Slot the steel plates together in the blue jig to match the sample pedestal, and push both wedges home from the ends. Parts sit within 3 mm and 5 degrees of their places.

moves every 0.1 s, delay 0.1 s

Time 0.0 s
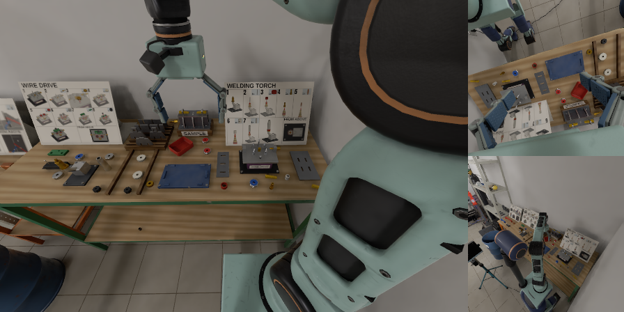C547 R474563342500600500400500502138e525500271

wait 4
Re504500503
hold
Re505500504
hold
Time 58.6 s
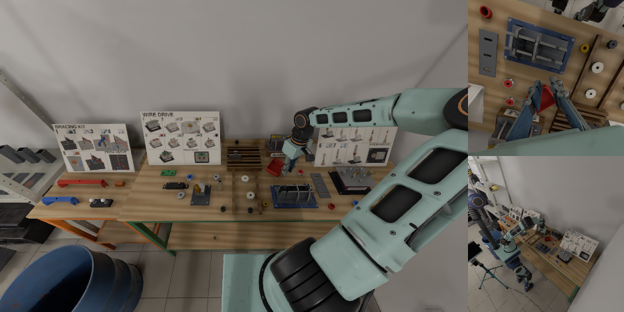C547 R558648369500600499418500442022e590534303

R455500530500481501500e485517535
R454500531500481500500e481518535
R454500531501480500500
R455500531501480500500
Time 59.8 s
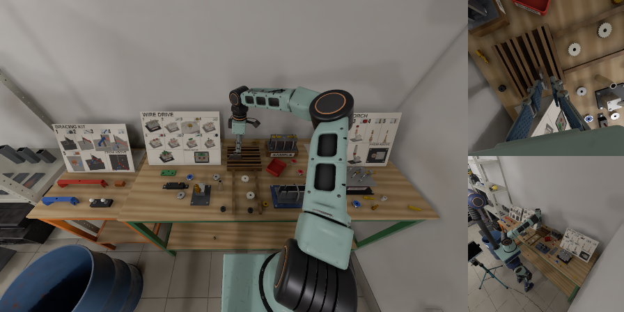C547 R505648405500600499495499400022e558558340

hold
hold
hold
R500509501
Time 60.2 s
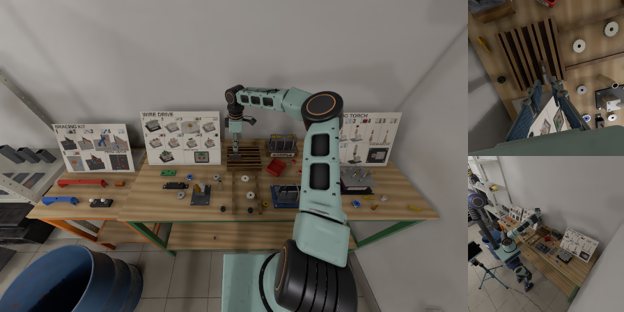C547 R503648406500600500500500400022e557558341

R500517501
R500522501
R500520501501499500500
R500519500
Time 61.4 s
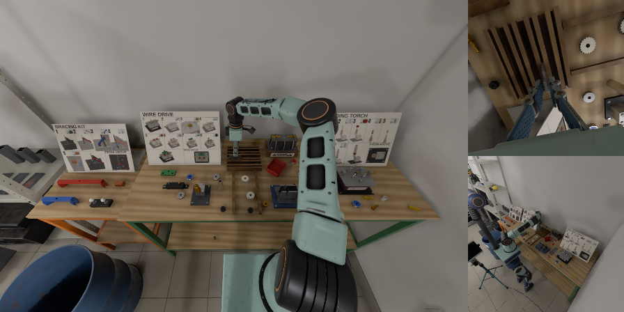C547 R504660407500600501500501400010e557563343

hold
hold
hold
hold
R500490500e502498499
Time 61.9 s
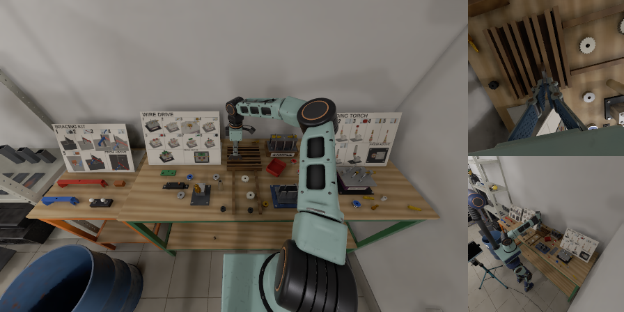C547 R504660407500600500500500400005e557563343

R500478500500501500500e503493497
R502466498500506500500
R505460495500511500500
R512457488500514501500
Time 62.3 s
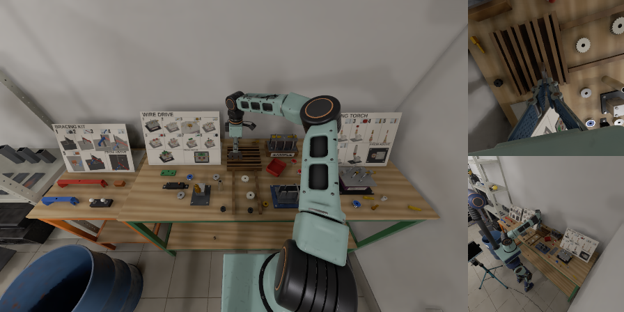C547 R504650406500600501494501400005e559556339

R519460481500516500500
R524470477499521500500e521472477
R525482475499525500500e521477477
R530491471499526500500
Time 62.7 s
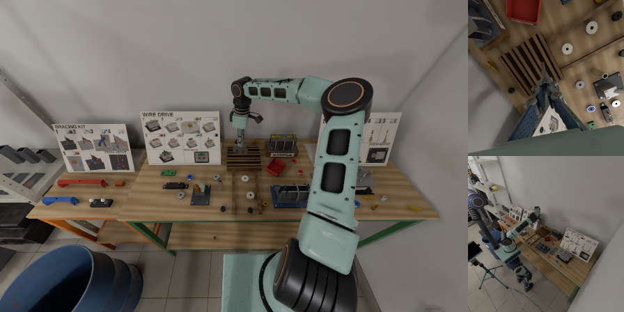C547 R511636400500600501471501404005e565546333

R535496466499526500500
R538498464499525500500
R538499464499523500500e523477464
R538500463499522500500
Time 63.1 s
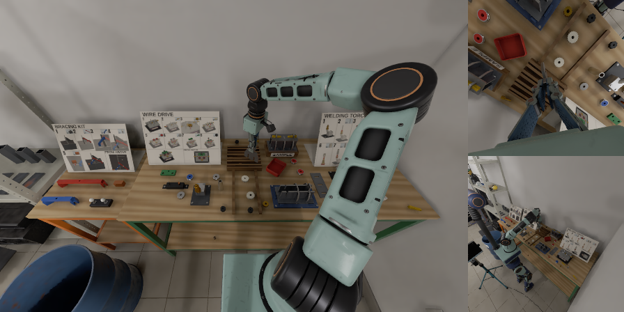C547 R527633383500600501434501425005e577532314

R538500463499521500500
R538499463499522500500
R537499464499523500500
R534501467499525500500e504484464
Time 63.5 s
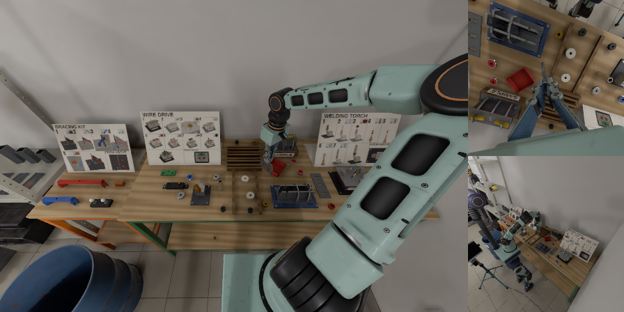C547 R544634367500600501413500452005e582522296

R531502470499526500500
R529505472499524500500
R527508474499519500500
R521512480499515500500
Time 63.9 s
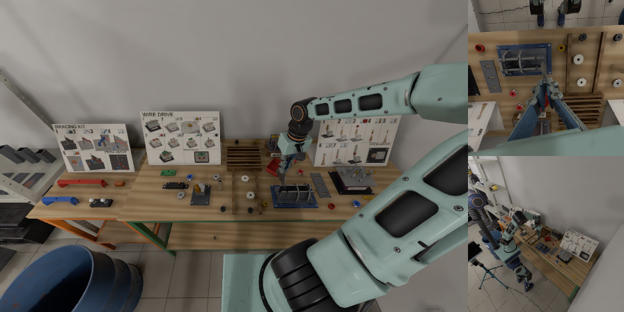C547 R556635355500600501402500483005e582517286

R513514487499511499500
R506509494499506499500
R501503499
hold
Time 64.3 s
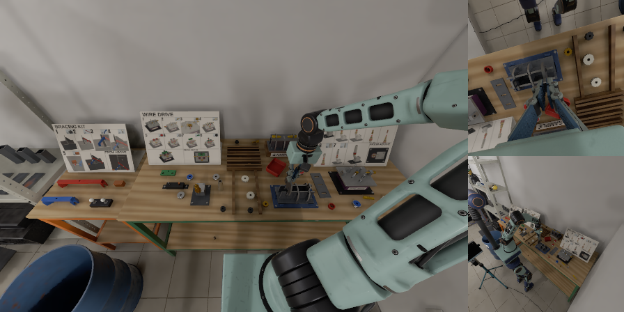C547 R562640349500600500400500500005e581516282

R500499500
R500499500
R500501500
R500503501500501500500
R500503501
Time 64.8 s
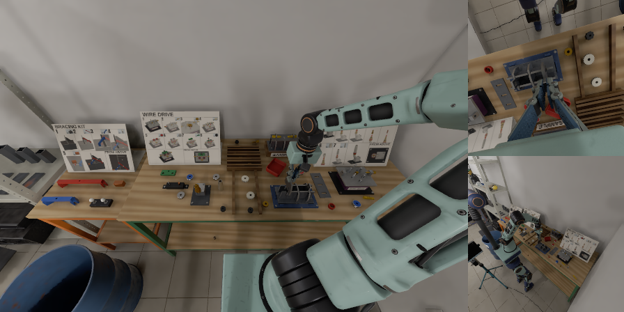C547 R562640349500600499400500500005e581516283

R500503500
R500503500
R500504500
R500507500
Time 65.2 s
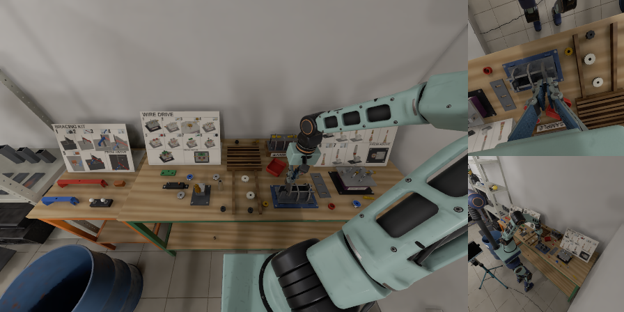C547 R562642349500600499400500501005e582517284

R500511500
R500512500e506506507
R500512500e506506507
R500510500e503505506
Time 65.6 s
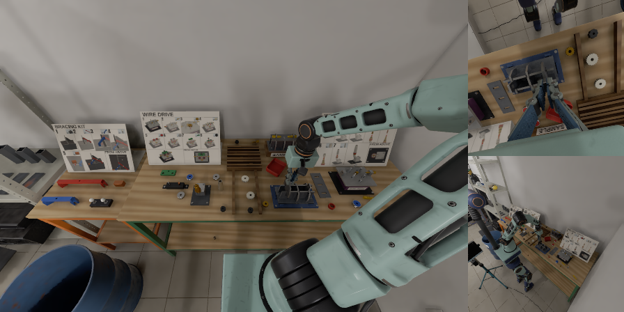C547 R562647349500600499400500501005e584520288

R499509500e502504505
R499510500e502504506
R500512500e502505507
R500512500e503505507
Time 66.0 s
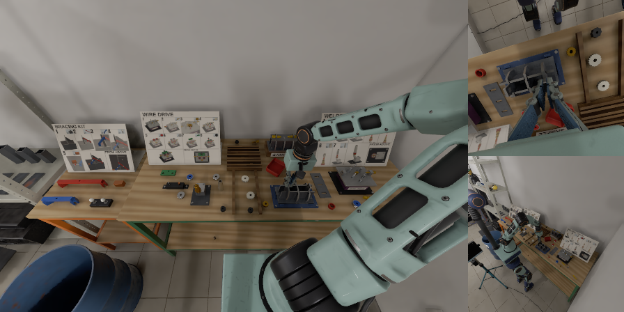C547 R562652349500600499400500501005e585522291

R500511500e503505507
R500508500
R500506500
hold
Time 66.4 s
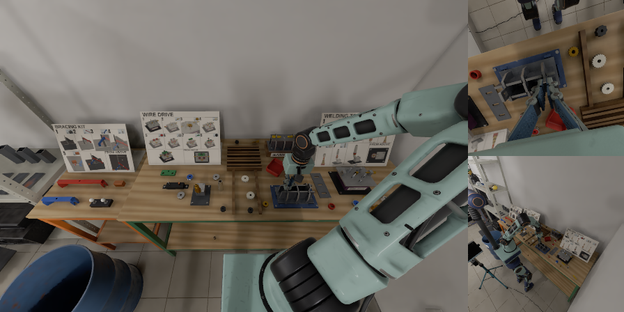C547 R562656349500600499400500501005e586523293

hold
R500501500500500500516
hold
R500501500
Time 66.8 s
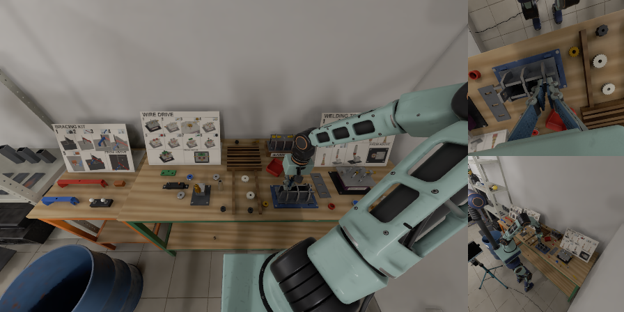C547 R562657349500600499400500501012e586524294

hold
R500498500
R500489500
R501479500500500500540
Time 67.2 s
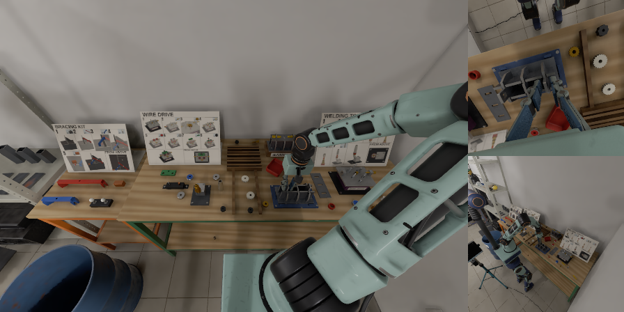C547 R562656349500600499400500501022e585523292

R508473502500500500540
R518471505500500500540e502493479
R533478510500500500540e511501482
R546486514500500500529e517509489
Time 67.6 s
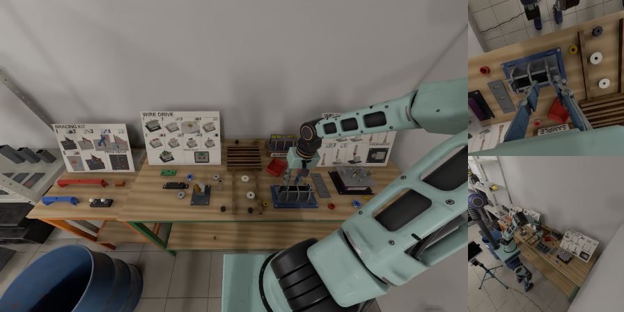C547 R565646350500600500400500501041e585519286

R551494516e520514495
R552498516e521517498
R552501516
R551504515
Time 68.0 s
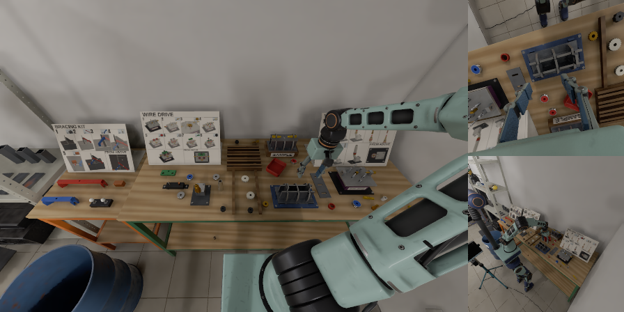C547 R589642357500600500400500501070e595527283

R549512515501499499500
R546522514e521528509
R535533511e520531512
R524540508
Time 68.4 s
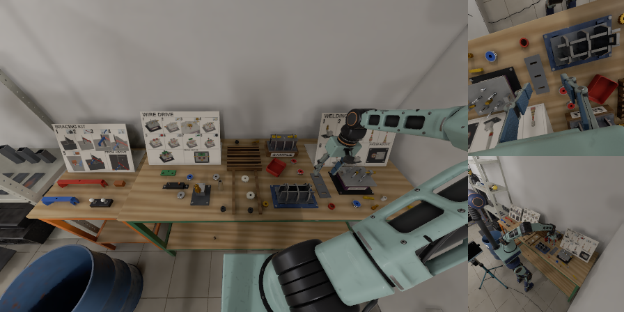C547 R610649363499600500400499500070e604540287

R512536505
R504526502
R500513501
R499504500
